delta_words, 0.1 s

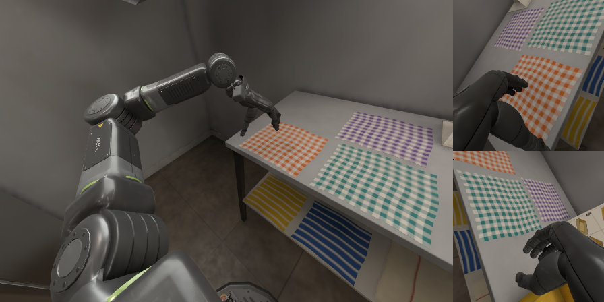R 476 283 43, 1 100 0, 8 0 100, 33, tips 14 23 125, 21 71 125, 4 71 125, -13 71 121, -28 73 109. L 78 303 421, -1 100 -1, -98 -1 -19, 96, tips 15 12 123, 21 -106 124, 4 -106 125, -12 -106 121, -28 -104 102. Base. Head 45 36. Camera 1271, -8 67 73, 99 11 0

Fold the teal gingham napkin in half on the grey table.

R right 1 near 1 tipaway 0 close 1t500500500i500500500m500500500r500500500l500500500 L right 1 up 1 near 1 tipaway 0t500500500i499500500m500501500r500500500l500500500 B501526500
